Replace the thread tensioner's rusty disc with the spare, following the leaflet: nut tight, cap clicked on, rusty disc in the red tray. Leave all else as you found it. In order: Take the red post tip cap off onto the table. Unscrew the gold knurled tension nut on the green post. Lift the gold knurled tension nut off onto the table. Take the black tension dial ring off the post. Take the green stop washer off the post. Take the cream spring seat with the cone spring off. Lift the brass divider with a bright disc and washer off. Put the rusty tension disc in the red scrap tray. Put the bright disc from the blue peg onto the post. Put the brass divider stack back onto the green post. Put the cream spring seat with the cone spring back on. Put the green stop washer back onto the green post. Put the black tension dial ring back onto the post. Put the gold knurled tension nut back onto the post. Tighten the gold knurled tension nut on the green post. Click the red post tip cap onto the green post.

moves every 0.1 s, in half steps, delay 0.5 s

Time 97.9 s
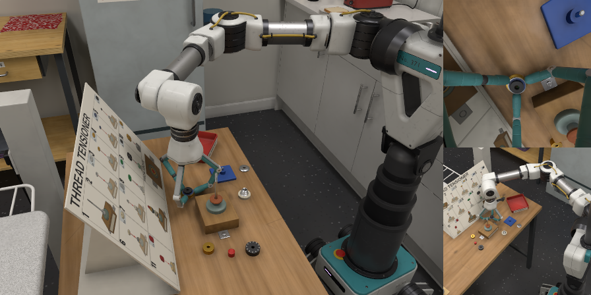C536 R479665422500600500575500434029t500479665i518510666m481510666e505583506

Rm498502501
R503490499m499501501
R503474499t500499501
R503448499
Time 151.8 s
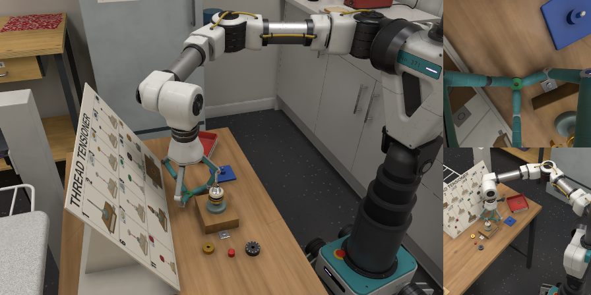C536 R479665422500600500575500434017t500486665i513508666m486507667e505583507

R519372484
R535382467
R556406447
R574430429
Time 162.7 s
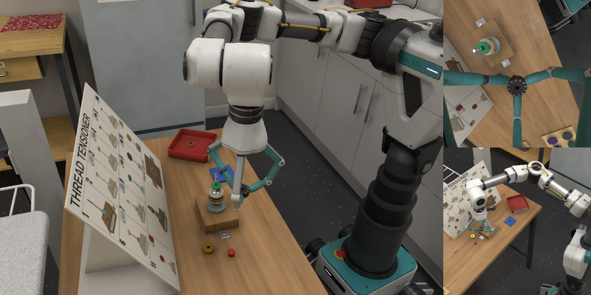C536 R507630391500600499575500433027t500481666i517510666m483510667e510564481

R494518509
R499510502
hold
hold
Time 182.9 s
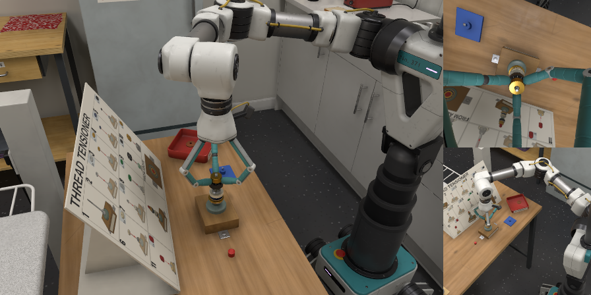C536 R497638404500600499509499400027t500480666i517510667m482510667e507570493

R502498501500376500500
R503498499500362500500
R503498499500356500500
R503496499500354500500
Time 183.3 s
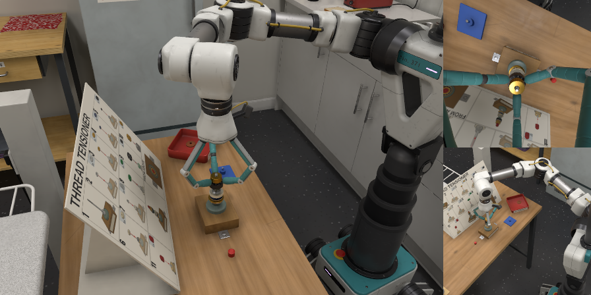C536 R497638404500600500531500405030t500478667i518511667m482510667e507570492

R503496499499354502500
R503496499499356502500
R503498499500356500500
R503498499500356500500
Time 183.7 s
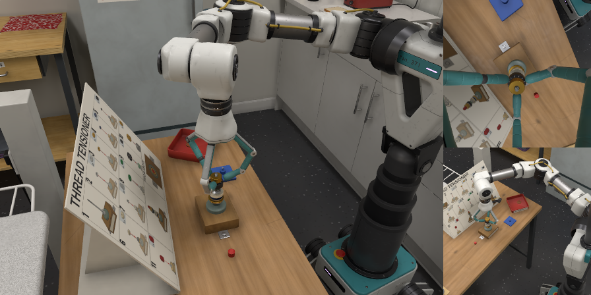C536 R497638404500600500583500444030t500478667i519511668m482510667e507571492

R503498499500354500500e500502500
R503496499499354502500
R502496501499354502500
R504496500500356500500
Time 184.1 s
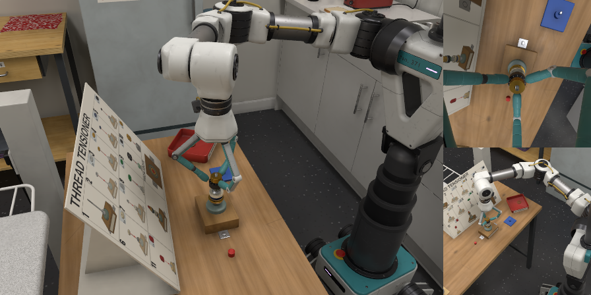C536 R497638404500600500595500532030t500478667i519511668m482510667e506573492

R502498501500356500500
R503498499500356500500
R503498499500354500500
R503496499500354500500
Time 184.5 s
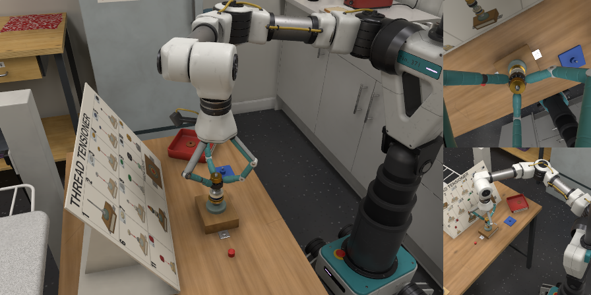C536 R497637404500600500541500591030t500478667i519511668m482510667e507573492

R503496499500354500500
R503496499500356500500
R503498499500356500500
R503498499500356500500
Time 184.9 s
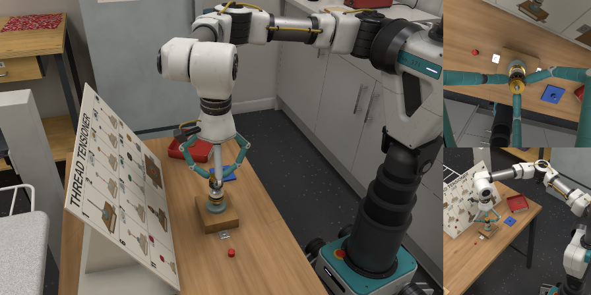C536 R497638404500600500472500596030t500478667i519511668m482510667e506574492

R503498499500354500500
R503498499500354500500
R503496499500354500500
R503496499500356500500e500496500
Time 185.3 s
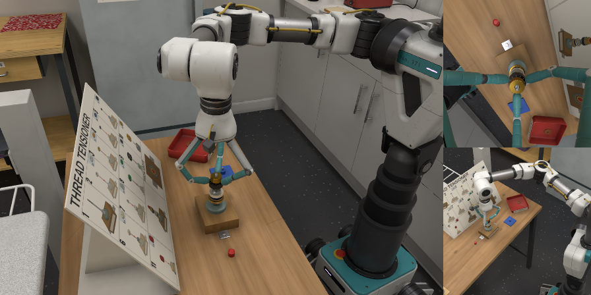C536 R497637404500600500407500536030t500478667i519511668m482510667e506575492

R503496499500368500500
R502498501500390500500
R502498501500420500500
hold
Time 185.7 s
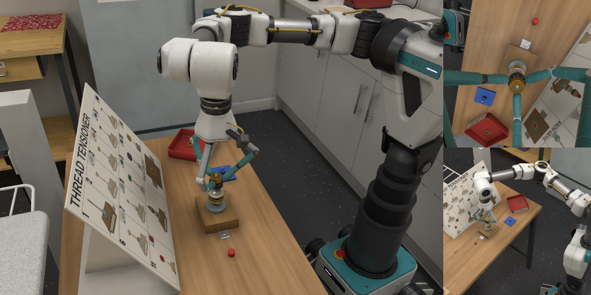C536 R497637404500600500406500465030t500478667i519511668m482510667e506575492

R503498499500480500500
hold
hold
hold
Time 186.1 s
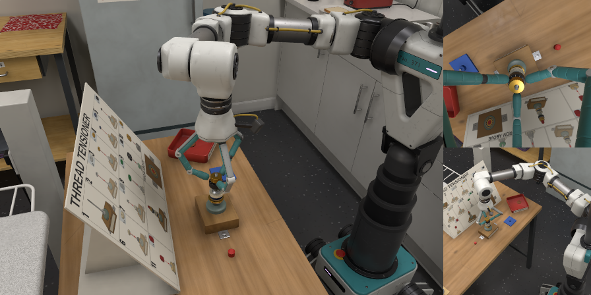C536 R497637404500600500450500413030t500478667i519511668m482510667e506575492

Rt500502501i497499500m502499501
Rt500505501i496497500m504498501
Rt500505500i496497500m504498500
Rt500502500i499499500m501500500
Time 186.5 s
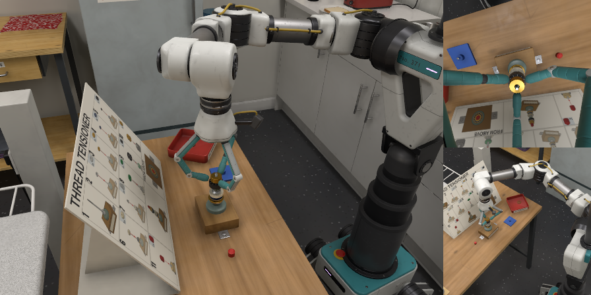C536 R497637404500600500455500411030t500478667i519511668m482510667e506575492

Rt500503498i497498498m503498498
Rt500506496i493496496m507496496
R503498499500504500500t500508495i491495495m509495495
R503496499500522500500
R503496499500548500500
R503496499500584500500
R503496499500614500500m507495496
R503496499500634500500
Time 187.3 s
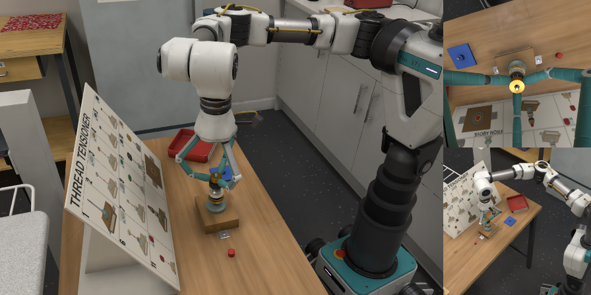C536 R497637404500600500455500411020t500483667i514508667m486508667e506575492

R503496499500642500500
R503496499502644501500
R503496499502644501500
R503496497500644500500
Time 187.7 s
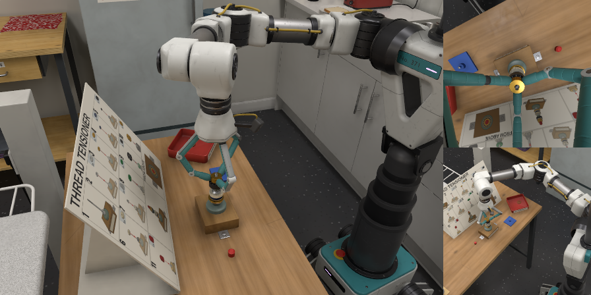C536 R497637404500600500430500428019t500484667i514508667m487508667e506575492

R503496499500646500500
R503496499500646500500e500496500
R503496499500646500500
R503496499500646500500
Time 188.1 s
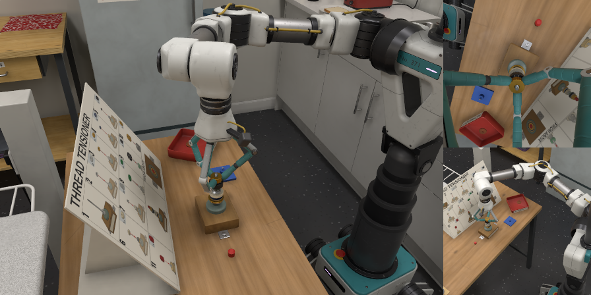C536 R497637404500600500400500509019t500484667i514508667m487508667e506575492

R503496499500646500500
R503496499500646500500
R503496499500646500500
R501496498500644500500e501492498
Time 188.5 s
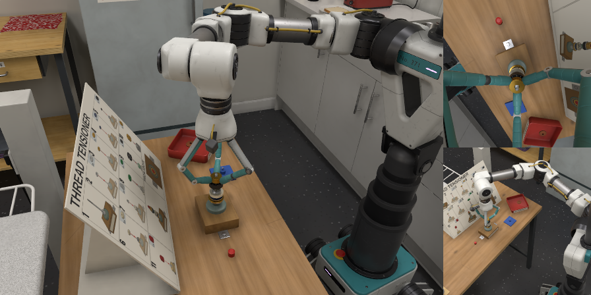C536 R497637404500600500438500579019t500484667i514508667m486508667e506574492

R501496498500644500500
R501496498500646500500
R503498499500646500500
R503498499500646500500
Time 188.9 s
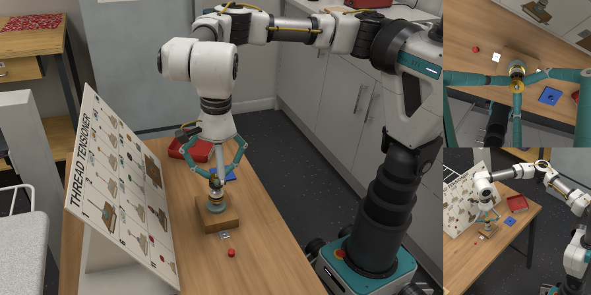C536 R497637404500600500516500599019t500484667i514508667m486508667e506574492

R503498499501646498500
R503498499501646498500
R503498499501646498500t500506497i492495495m507494495
R503496499502644501500e502490496
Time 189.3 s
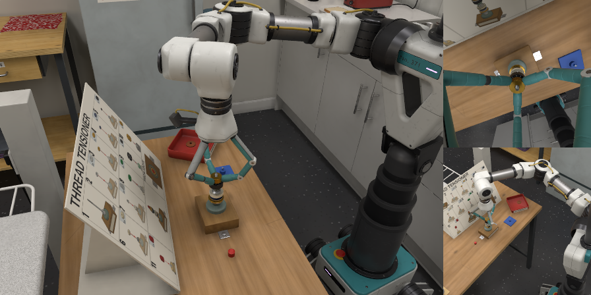C536 R497637404500600499583500556019t500484667i514508667m486509667e507572493

R503496499502644501500
R503496499502644501500
R503496499500642500500
R502496501500624500500
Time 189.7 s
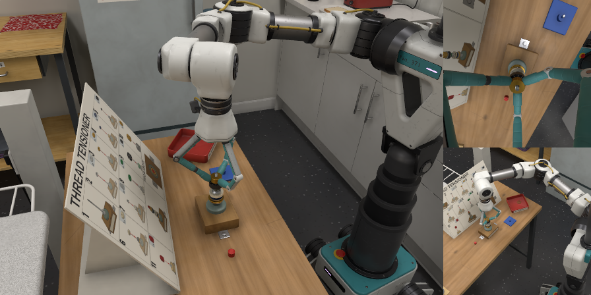C536 R497638404500600500598500478019t500484667i514508667m487508667e507572492

R502496501500598500500
R503496499500562500500
hold
hold
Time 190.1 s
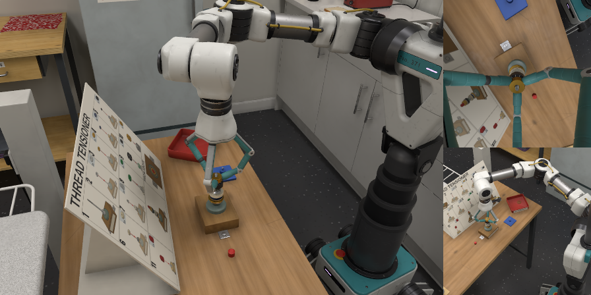C536 R497638404500600500560500420019t500484667i514508667m487508666e507570492

hold
hold
hold
hold
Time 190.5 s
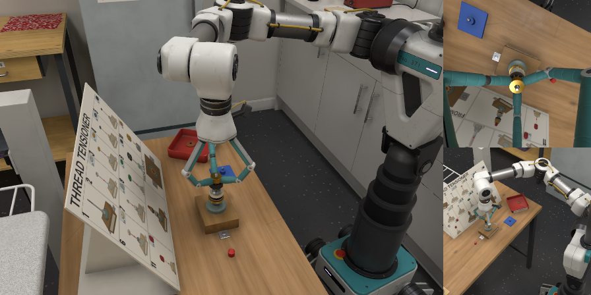C536 R497638404500600500512500401019t500484667i514508667m487508666e507570492

hold
R503494499
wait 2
Rt500503499i495498498m504497498
Rt500500499i499500500m501500500
Rt500499500i501500500m499500500
Rt500499499i501501499m498501499
Rt500498499i502501499m498501499
Rt500498500i502501500m498501500
Rt500498500i502501500m498501500
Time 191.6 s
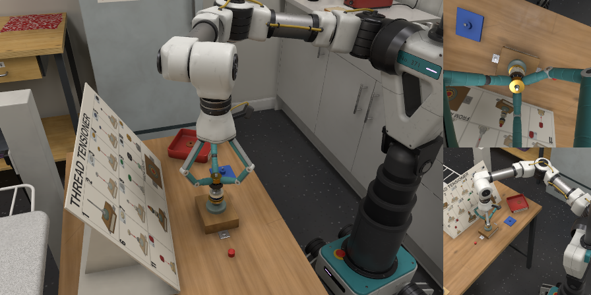C536 R497637404500600500509500400020t500483667i515508667m486508667e507570492

Rm498501501
R503498499500488500500t500499501i501501501m498501501
R503498499500466500500
R503498499500434500500
R504498500500400500500
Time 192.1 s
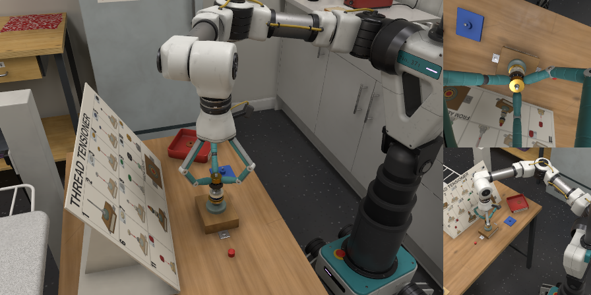C536 R497637404500600500509500400027t500479667i518510667m483510666e507570492

R504498500500376500500i500501500
R503496499499362502500
R503496499499358502500
R503496499499356502500e499504502
R503498499500354500500
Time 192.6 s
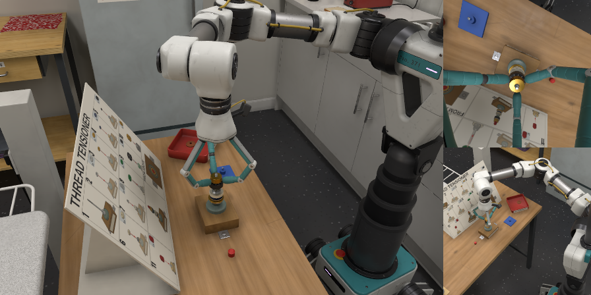C536 R497637404500600500531500405030t500479668i519510668m482510667e507570492

R503498499500354500500
R503498499500354500500
R503498499500356500500
R503496499500356500500
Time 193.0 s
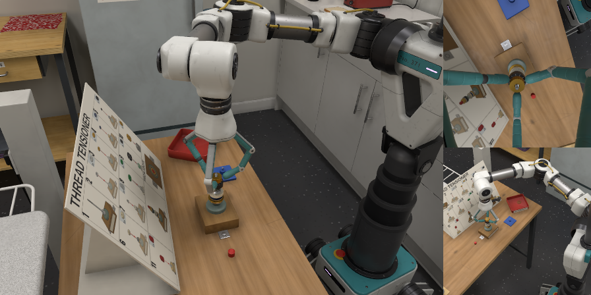C536 R497637404500600500592500462030t500479668i519511668m482510667e507572492

R504498500500356500500
R504498502499354502500
R502498501499354502500
R503496499499354502500
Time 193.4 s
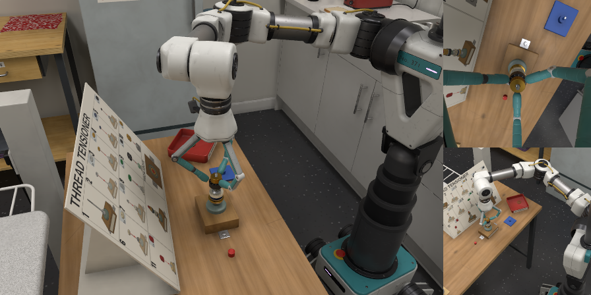C536 R497637404500600500591500541030t500479668i519511668m482510667e507572492

R503496499500356500500e500500500
R503496497500356500500
R503496499500356500500
R503498499500354500500
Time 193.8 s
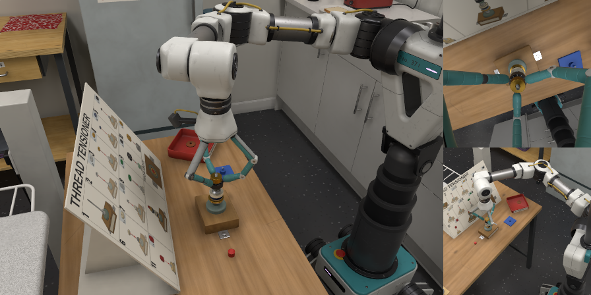C536 R497637404500600500532500595030t500479668i519511668m482510667e506574492

R503498499500354500500
R503498499500354500500
R503498499500356500500
R502498501500356500500
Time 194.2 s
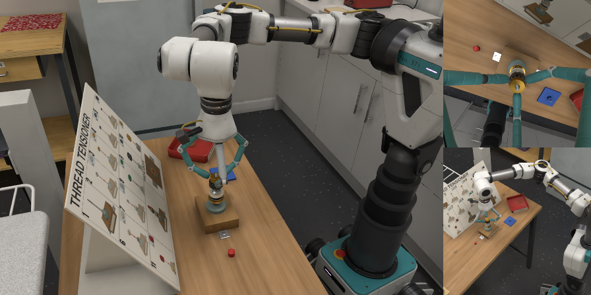C536 R497637404500600500453500588030t500479668i519511668m482510667e506573492

R502498501500356500500
R502498501500354500500
R504498500500354500500
R504498500500366500500
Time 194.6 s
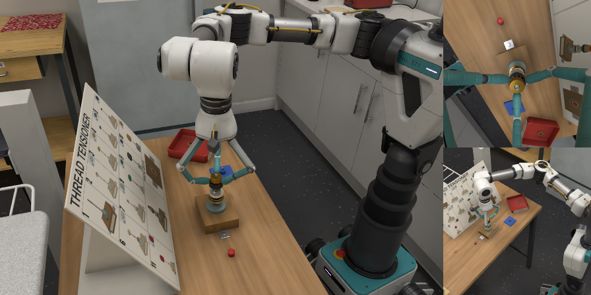C536 R497637404500600500407500536030t500479668i519511668m482510667e506574492

R503496499500390500500
R503496499500422500500
R503498499500456500500
hold
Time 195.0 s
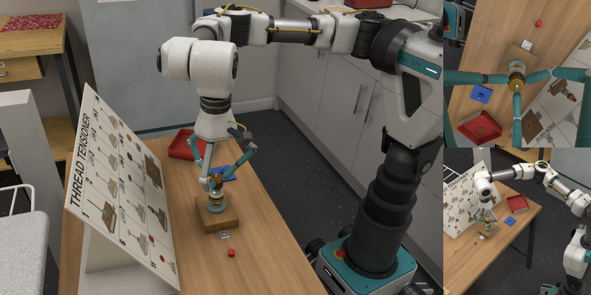C536 R497637404500600500410500457030t500479668i519511668m482510667e506575492

R503498499
hold
hold
Rt500503500i498498500m502499500
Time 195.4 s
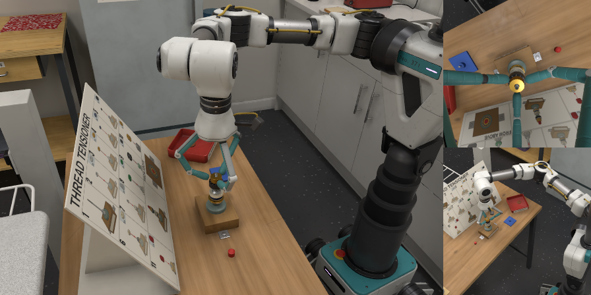C536 R497637404500600500450500414030t500479668i519511668m482510667e506576492

Rt500505500i496497500m504498500
Rt500505500i496497500m504498500
Rt500501500i496498500m504498500
Rt500503498i498499498m502499499
Rt500506496i494497496m505497496
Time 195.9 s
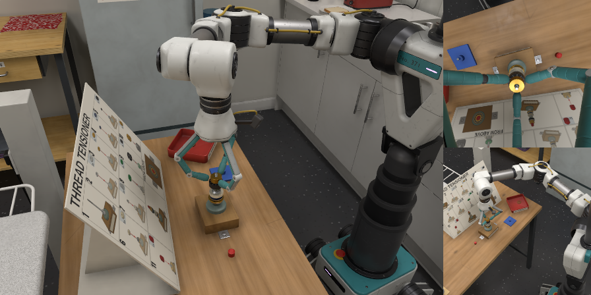C536 R497637404500600500454500411029t500479668i518511668m482510667e506576492

Rt500509494i491495494m508495494
Rt500508495i492495495
R503496499500502500500t500507496m507496496
R503496499502522501500
R503496499502548501500e501494498
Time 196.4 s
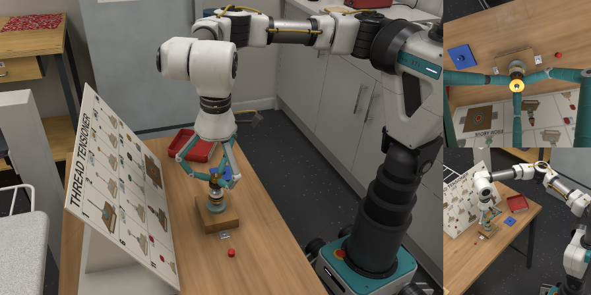C536 R497637404500600500454500411020t500483667i514508667m486508666e506576492

R503496499502584501500
R503496499500614500500
R503496499500632500500
R503496499500642500500
R503496497500644500500
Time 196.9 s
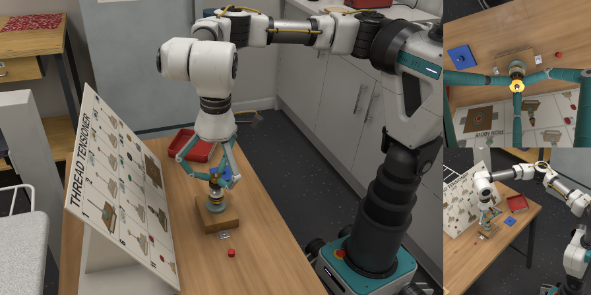C536 R497637404500600500445500416019t500484666i514508666m486508666e506576492

R503496497500646500500
R503496497500644500500
R503496499502644501500e501494498
R503496499502644501500
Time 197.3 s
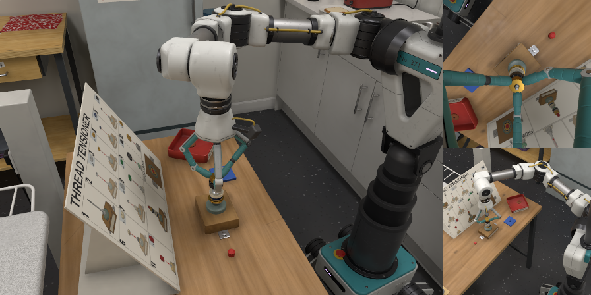C536 R497637404500600500405500469019t500484666i514508666m486508666e506575492

R503496499502646501500
R503496499500646500500
R503496499500646500500
R503496499500646500500
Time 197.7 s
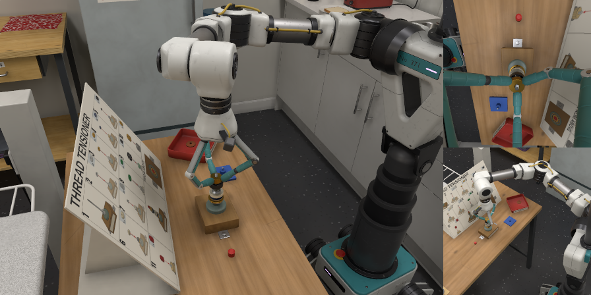C536 R497637404500600500412500548019t500484666i514508666m486508666e506575492

R503496497500646500500t500506497m507494496e501492498
R503496497500644500500
R503496499500644500500
R503496499502644501500
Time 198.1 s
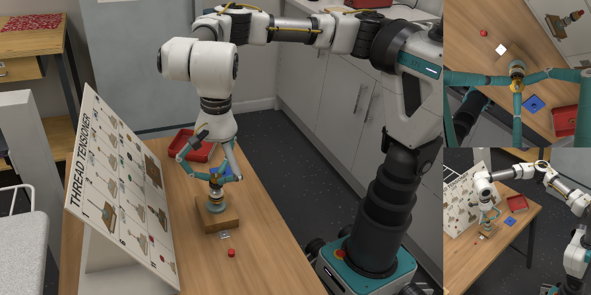C536 R497637404500600500475500597020t500484666i514508666m486509666e506574492

R503496499502646501500
R503496497502646501500
R503496499500646500500
R503496499500644500500
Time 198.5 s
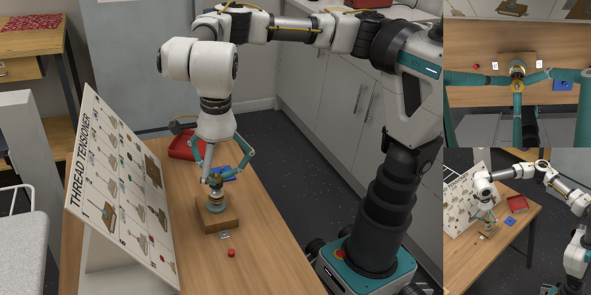C536 R497637404500600500545500590020t500484666i514508666m486509666e506573492

R503496499500644500500
R503496499500644500500e501492498
R503496499500646500500
R503496499500646500500
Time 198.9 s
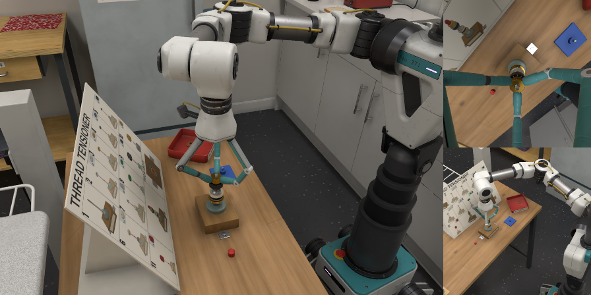C536 R497637404500600500596500529019t500484666i514508667m486508666e507572492

R503498499500642500500
R503496499500622500500
R503496499500596500500
R503496499500560500500
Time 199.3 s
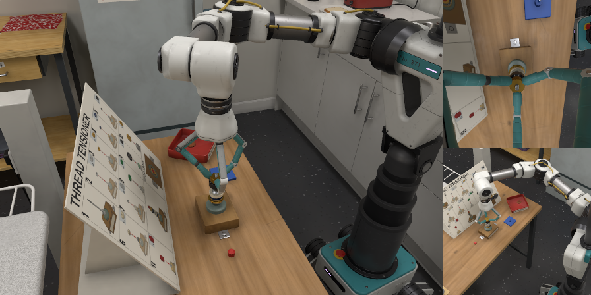C536 R497637404500600500581500442019t500484666i514508666m486508666e507571492

R503496499500532500500
hold
hold
hold
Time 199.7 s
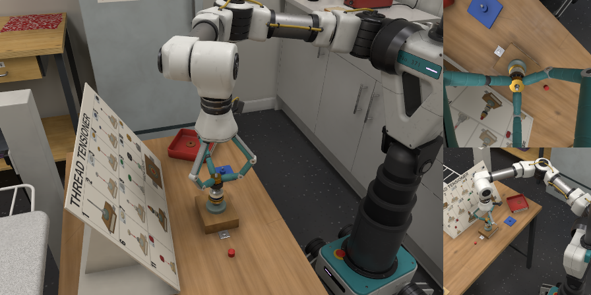C536 R497637404500600500529500404019t500484666i514508666m486508666e507570493

hold
Rt500503499i496498498m504497498
Rt500499500i499500500m501500500
Ri501500500m499500500
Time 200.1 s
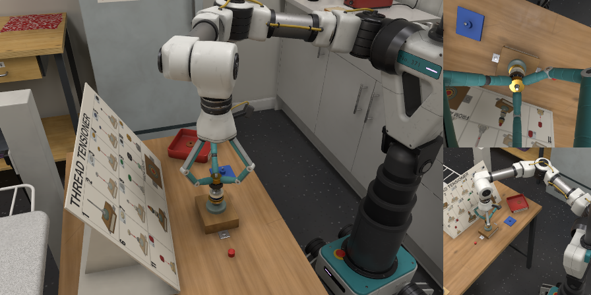C536 R497637404500600499509500400021t500483667i515508667m486508667e507570493

Rt500499500i501501500m498501500
Rt500498499i502501499
Rt500497500i502501500m498501500
Rt500498500i502501500
Rm498501500
R503498499500488500500t500499500i501501500m498501500
R503498499500466500500t500499501
R503498499500434500500i501501501
R503498499500400500500
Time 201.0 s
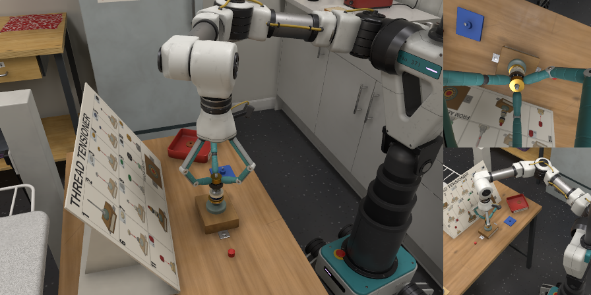C536 R497637404500600500509500400027t500479667i518510667m483510667e507570493

R503498499502376501500m500500501
R503498499502362501500
R503498499500356500500
R503498499500354500500e499502502
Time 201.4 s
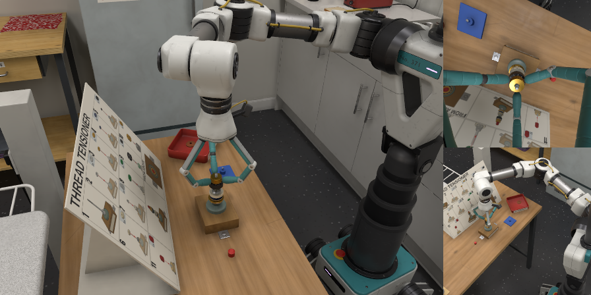C536 R497637404500600500531500405030t500478668i519511667m482510667e507570492

R502498501500354500500
R503498499500356500500
R503496499500356500500
R504496500500356500500
